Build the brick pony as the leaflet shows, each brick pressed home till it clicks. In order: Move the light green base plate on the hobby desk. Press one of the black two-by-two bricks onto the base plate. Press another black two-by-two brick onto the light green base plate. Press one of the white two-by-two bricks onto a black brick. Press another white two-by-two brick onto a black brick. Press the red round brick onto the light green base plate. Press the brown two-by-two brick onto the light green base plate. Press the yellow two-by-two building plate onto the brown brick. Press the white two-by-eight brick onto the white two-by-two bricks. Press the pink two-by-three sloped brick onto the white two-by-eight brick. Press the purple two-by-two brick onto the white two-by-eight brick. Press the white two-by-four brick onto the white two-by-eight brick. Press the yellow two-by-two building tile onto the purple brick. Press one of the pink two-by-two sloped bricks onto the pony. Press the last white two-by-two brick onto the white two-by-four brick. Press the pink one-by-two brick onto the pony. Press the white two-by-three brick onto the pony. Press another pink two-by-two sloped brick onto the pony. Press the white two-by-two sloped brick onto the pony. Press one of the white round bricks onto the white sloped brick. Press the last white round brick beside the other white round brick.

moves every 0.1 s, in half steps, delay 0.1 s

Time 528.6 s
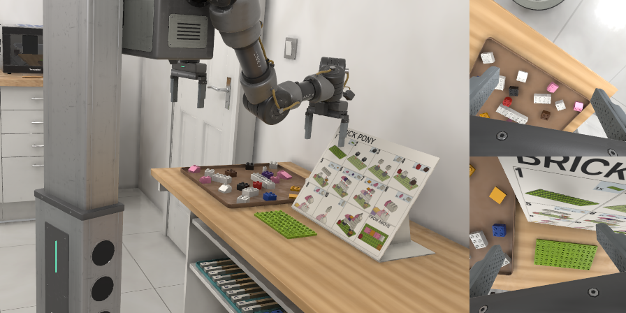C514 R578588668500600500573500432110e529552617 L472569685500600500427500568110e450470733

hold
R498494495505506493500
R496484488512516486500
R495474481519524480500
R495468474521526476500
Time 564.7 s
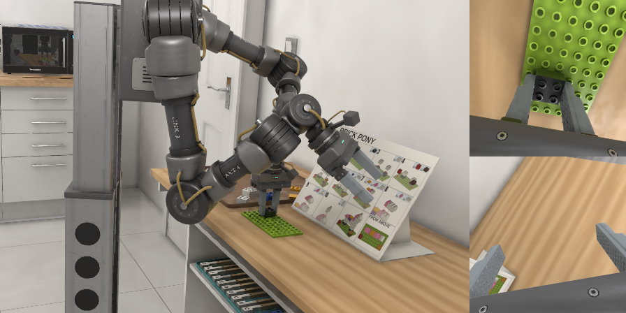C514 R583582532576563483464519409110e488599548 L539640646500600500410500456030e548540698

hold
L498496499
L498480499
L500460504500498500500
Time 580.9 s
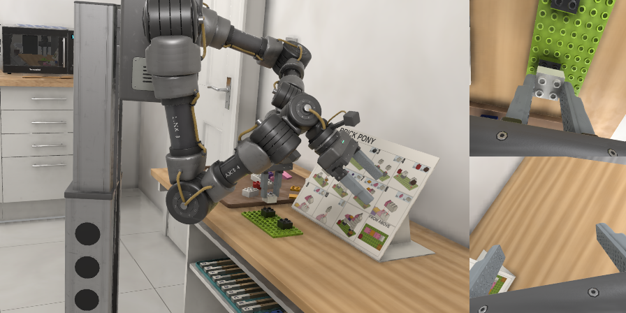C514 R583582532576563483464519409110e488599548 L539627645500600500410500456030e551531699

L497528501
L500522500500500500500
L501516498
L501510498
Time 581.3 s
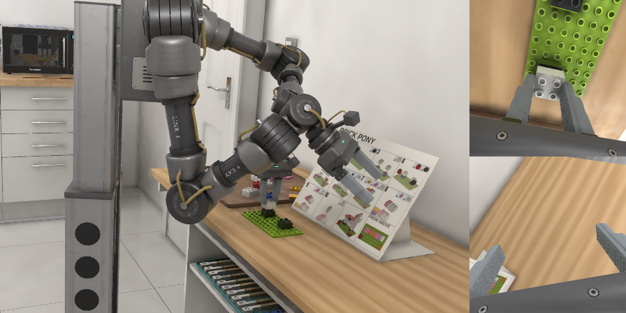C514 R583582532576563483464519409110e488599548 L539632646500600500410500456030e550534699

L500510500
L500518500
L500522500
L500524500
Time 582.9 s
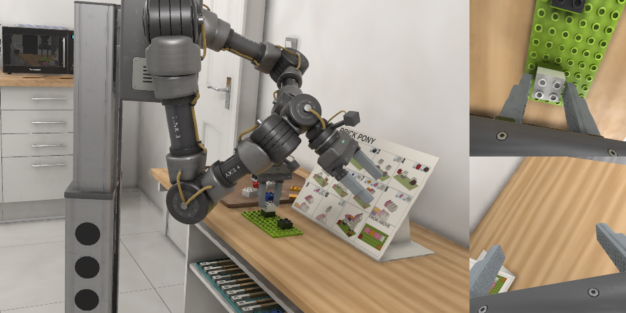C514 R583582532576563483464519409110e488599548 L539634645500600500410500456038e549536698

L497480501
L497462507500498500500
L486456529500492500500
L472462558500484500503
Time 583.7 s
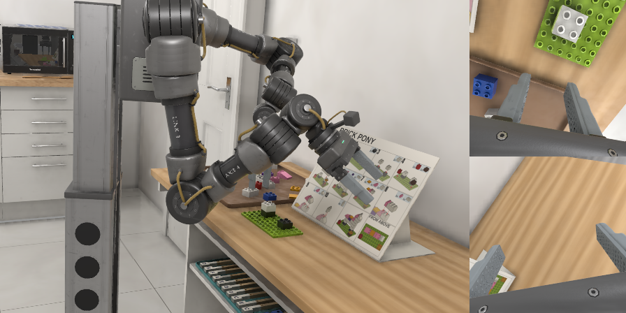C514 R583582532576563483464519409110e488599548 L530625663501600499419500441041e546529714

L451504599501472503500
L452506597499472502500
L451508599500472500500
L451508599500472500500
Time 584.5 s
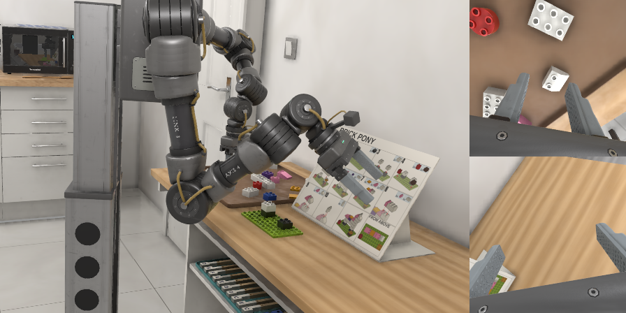C514 R583582532576563483464519409110e488599548 L510628704500600500449500414044e509526756

L451512599500474500500
L451510599500472500500
L452510597500472500500
L453510593500474500500
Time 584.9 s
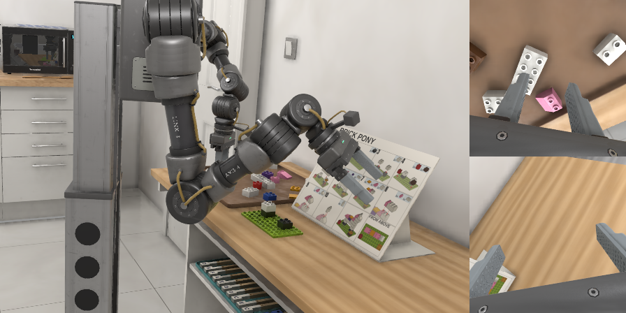C514 R583582532576563483464519409110e488599548 L500630725499600500466500406044e483521767

L457510584501476498500
L465508570501480498500
L475506550500486500500
L485502531500492500500
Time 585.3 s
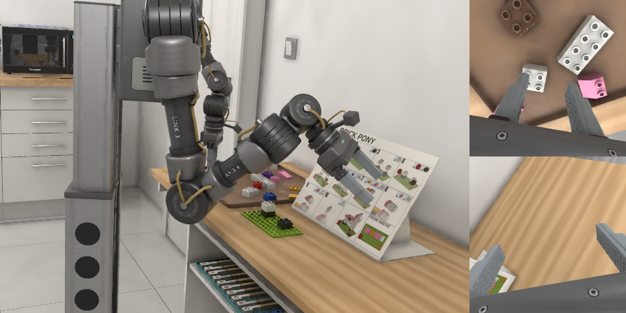C514 R583582532576563483464519409110e488599548 L492632741500600500482500402044e465515770

L494500515
L497500503500498500500
hold
hold
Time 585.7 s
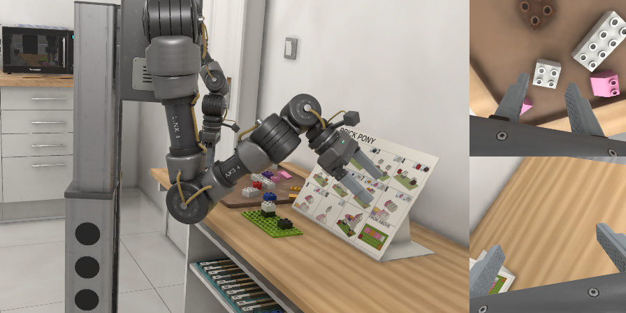C514 R583582532576563483464519409110e488599548 L491632744500600500485500401044e462513771

hold
L504518502502498501500
L506536502
L506542502
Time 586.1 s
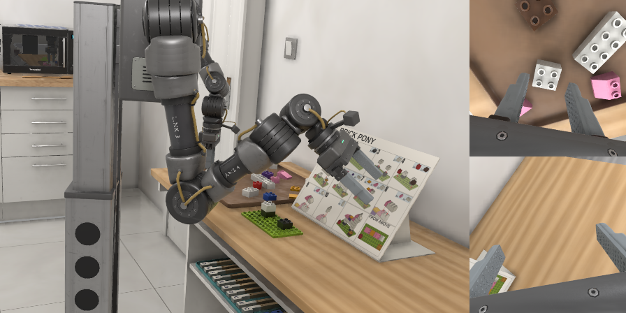C514 R582582532576563483464519409110e488599548 L491635744500600500485500401044e463514770

L502534501
L500518500
L498506499
hold
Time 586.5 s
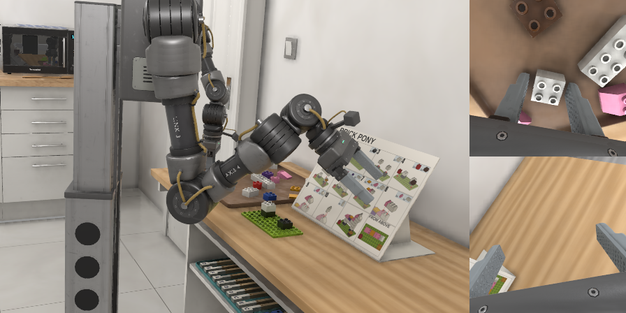C514 R583582532576563483464519409110e488599548 L492640745500600500486500401044e468518770

L500500500500500500460
L500500500500500500460
L500500500500500500460
L500498500500500500469
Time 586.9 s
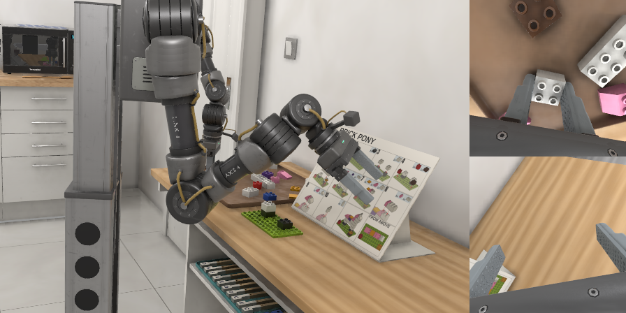C514 R583582532576563483464519409110e488599548 L492641744500600500486500401031e469518770

hold
hold
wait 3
L500474500
L502448496
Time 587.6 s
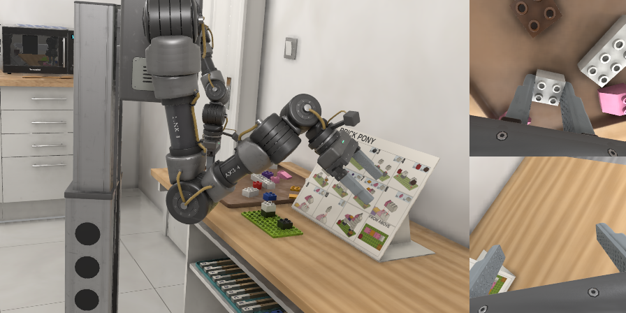C514 R583582532576563483464519409110e488599548 L492640745500600500486500401030e468518770

L511436474500506500500
L524440447500512500500
L540460423500518500500
L549480408499522502500
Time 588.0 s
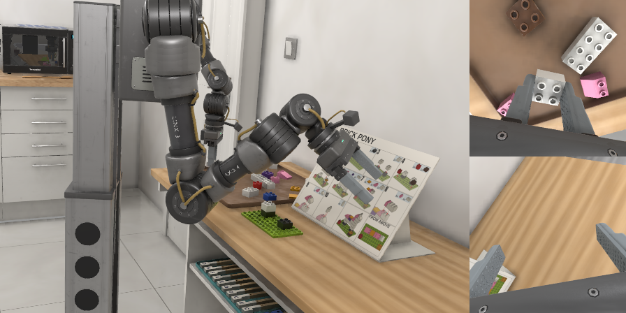C514 R582582532576562483464519409110e488599548 L494629739500600500482500402030e464514770

L552494400499524502500
L551498396500524500500
L549496397500522500500e632542457
L550496395500524500500e640536447
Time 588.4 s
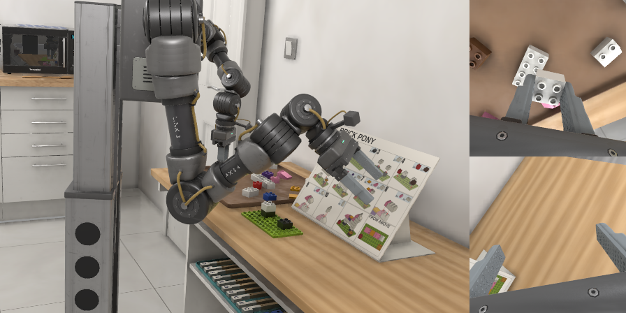C514 R583582532576563483464519409110e488599548 L504626720500600500466500406030e484522767

L551496398500524500500
L551496398500524500500
L551494398500522500500
L551494398500522500500
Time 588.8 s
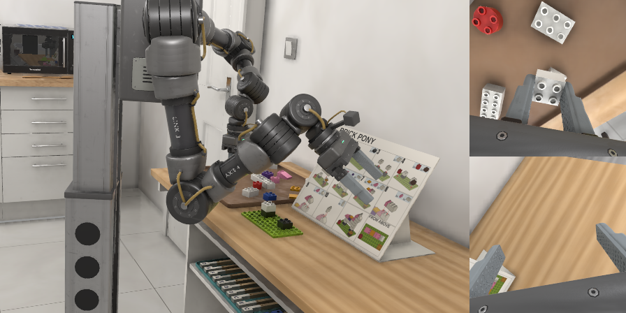C514 R583582532576563483464519409110e488599549 L514626698500600500451500413030e511529754

L549496397500524500500
L549496397500524500500e596508392
L549496397500524500500e588498391
L550496399500524500500e574494394
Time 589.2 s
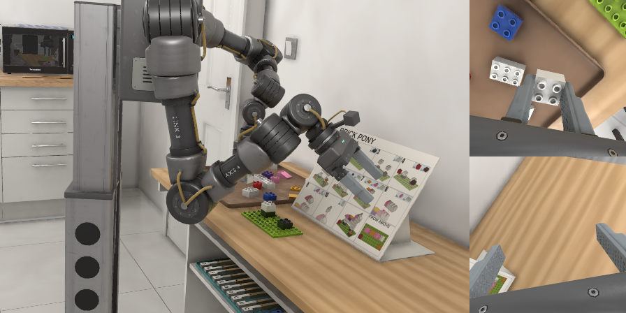C514 R583582532576563483464519409110e488599548 L524625677500600500437500422030e533532732

L550496399500524500500e568482392
L550496399500524500500e558480390
L550498399500524500500e546486393
L548498399498522499500e533492403
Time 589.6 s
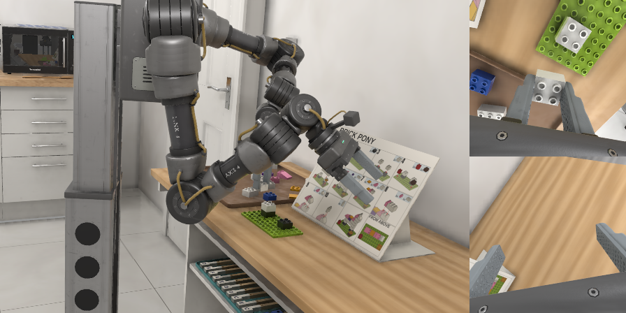C514 R583582532576563483464519409110e488599548 L534624656500600501424500434030e548530709

L548498399498522499500
L549500401500522500500
L544500408500522500500
L536502422498518499500
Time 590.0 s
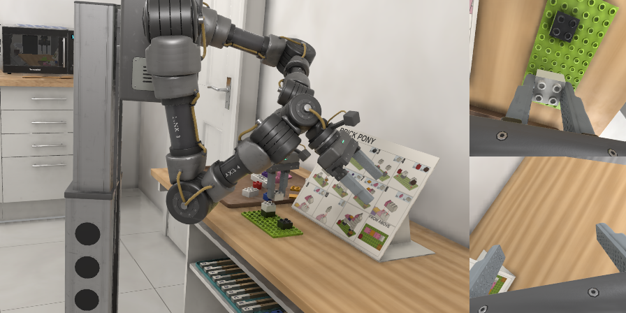C514 R583582532576563483464519409110e488599548 L544624635499600501415500447030e553528688

L525510450498512499500
L511520479
L504522495
L500518500
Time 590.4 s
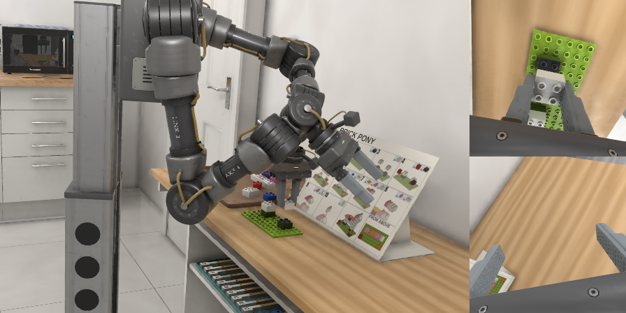C514 R583582532576563483464519409110e488599548 L549626624499600500410499456030e554529677

hold
hold
L500500500
hold
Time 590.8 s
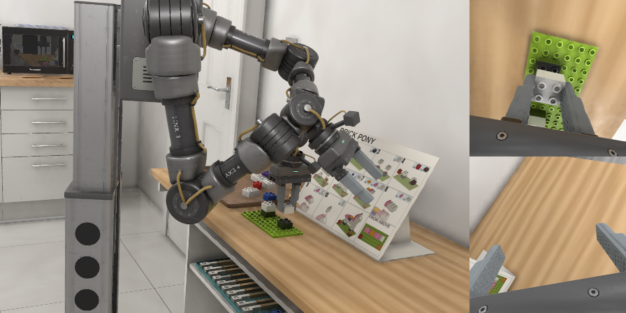C514 R583582532576563483464519409110e488599548 L549628624499600500410500455030e553531677

hold
L500512500
L500524500
L500528500
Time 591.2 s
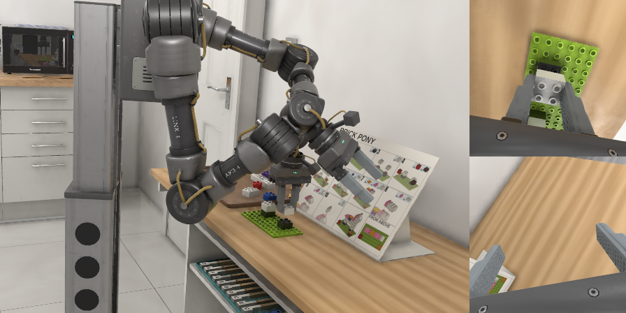C514 R583582532576563483464519409110e488599548 L549630624499600500411499455030e553532677

L500522500
L500516500
L500512500
L500512500
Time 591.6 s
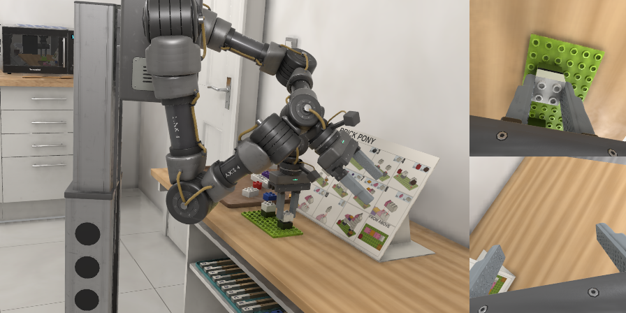C514 R583582532576563483464519409110e488599548 L549634624499600500411499455030e552535676

L500514500
L500518500
L500518500
L500518500
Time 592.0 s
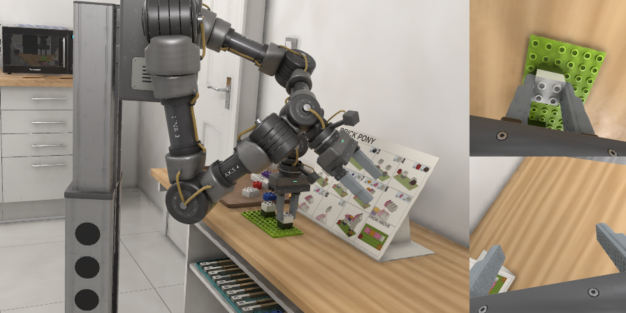C514 R582582532576562483464519409110e488599548 L549635624500600500410500455030e552536676

hold
L500510500
L500504500
hold
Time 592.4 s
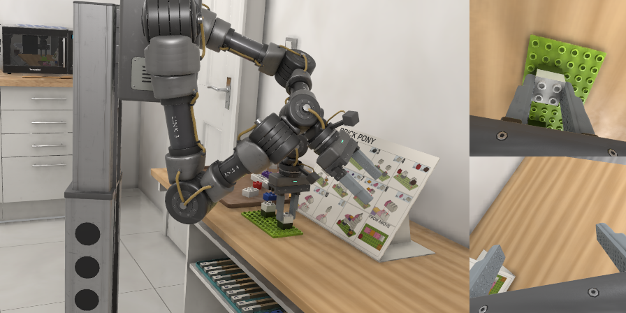C514 R582582532576563483464519409110e488599548 L549635624500600500410500455030e552536676

hold
hold
L500504500500500500510
L500504500500500500508
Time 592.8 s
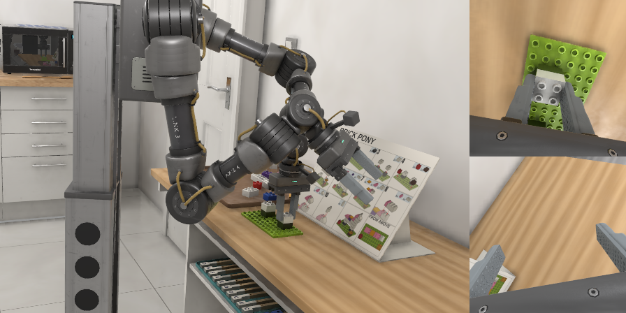C514 R582582532576563483464519409110e488599548 L549635624500600500410500455030e552536676

L500502500
hold
L500488500
L500472500
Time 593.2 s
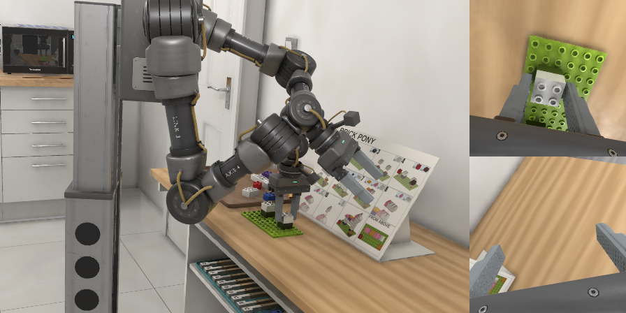C514 R583582532576563483464519409110e488599548 L549635624500600500410500455038e552536676

L499456513500494500500
L495448534500482500500
L488456562500468500503
L484476586500454500500
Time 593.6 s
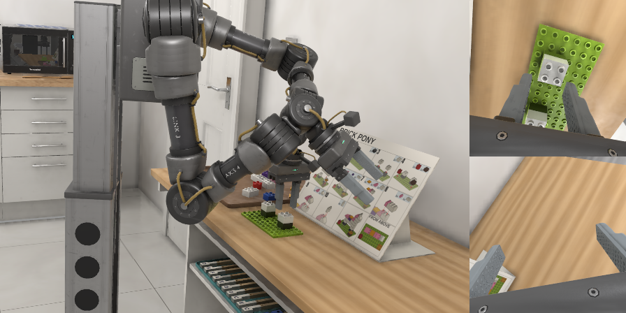C514 R583582532576563483464519409110e488599548 L549626628500600500415500448038e553531680

L482496601500446500504
L480502606500442500500e476498605
L479504604500442500500
L479504604500442500500
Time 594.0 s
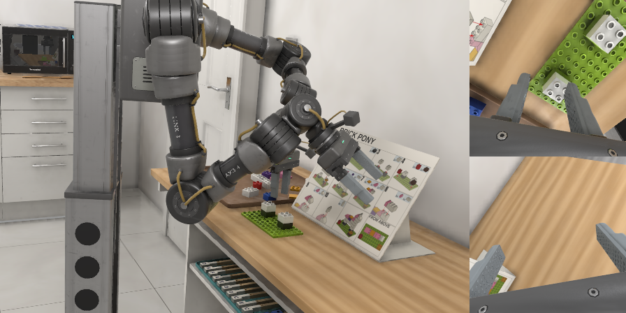C514 R583582532576563483464519409110e488599549 L545625648500600500440500420042e550530700

L479506604499442502500
L481508605500442500500
L481510605500444500503
L481512605502444501500
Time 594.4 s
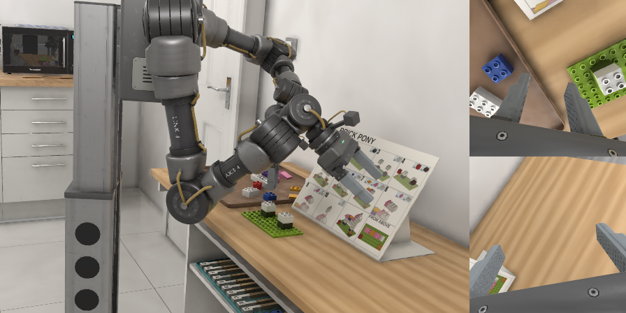C514 R583582532576563483464519409110e488599549 L541626670500600500478500402042e541530722

L480514602502444501500
L480514602500442500500e428490581
L479514604500444500500
L481514605500444500500
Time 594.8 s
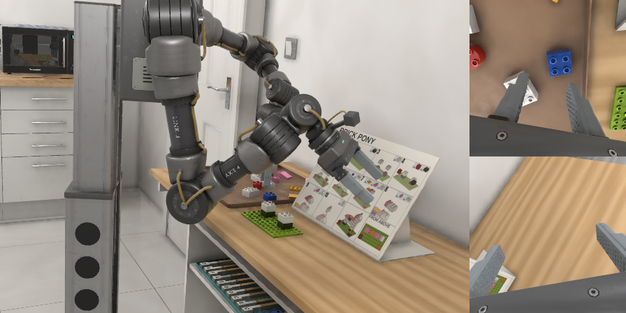C514 R583582532576563483464519409110e488599549 L538629691500600500519500402045e527530741

L481514598500446500500
L485512585500452500500
L488508566500464500500
L491506548500474500500
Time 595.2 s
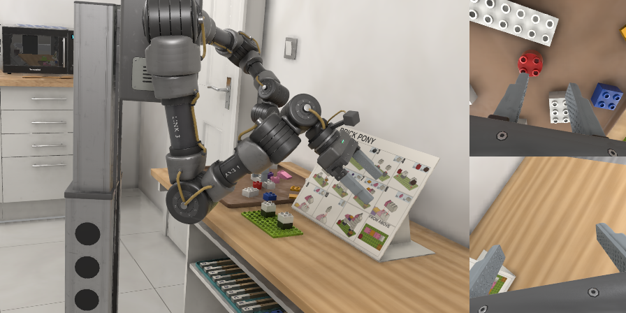C514 R583582532576563483464519409110e488599549 L534632710500600500552500415045e511528754

L496502526500486500500
L498500510502494501500
L499500502
hold
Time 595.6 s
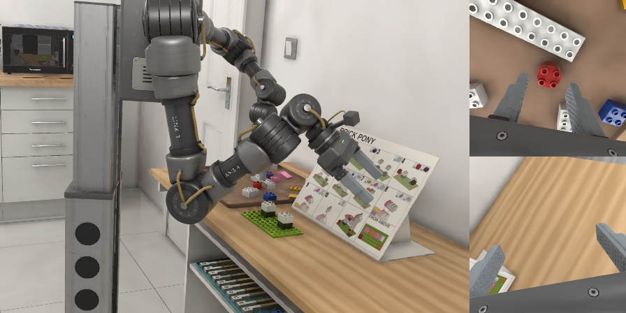C514 R583582532576563483464519409110e488599549 L533632715500600500560500420045e506527757

hold
L503518499
L505536498499500497500
L503542499
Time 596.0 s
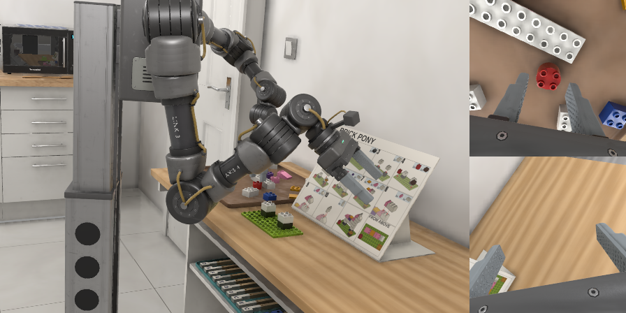C514 R583582532576563483464519409110e488599548 L534635715500600500560500420045e507528757

L502532501
L500518500
hold
hold
